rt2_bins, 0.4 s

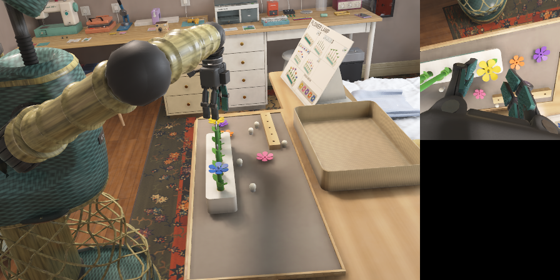R 589 0 162, -1 -2 -100, 46 89 -3, 62. Base. Camera 615 -1110 673, -4 87 -49, 100 0 -9

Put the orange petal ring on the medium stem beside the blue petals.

0 143 180 138 131 128 182 103 128 128 128
